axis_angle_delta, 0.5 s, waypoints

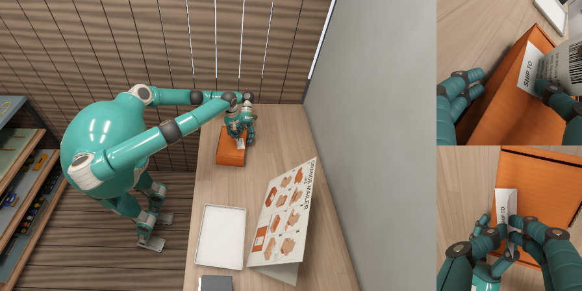R 565 210 142, 20 7 -98, -94 -27 -21, 0, tips 0 -8 145, 12 7 147, -12 6 146. L 598 252 62, 2 -81 -59, -76 -40 51, 64, tips 0 41 145, 12 -39 147, -12 -41 147. Base. Camera 628 -643 1030, -12 65 -75, 98 18 -1

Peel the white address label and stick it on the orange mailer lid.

right position: -0.4 0.1 0.1; rotation: 0.20 -0.95 -0.24 4.1; gripper: 0.0; thumb: 0.0 0.4 -0.2; index: 0.0 -0.5 -0.2; middle: 0.0 -0.4 -0.1
left position: 0.0 0.1 -0.3; rotation: 0.81 -0.27 0.52 0.4; gripper: 4.9; thumb: 0.0 -0.6 0.0; index: 0.0 0.0 0.0; middle: 0.0 0.0 0.0
base: 0.0 0.0 0.0
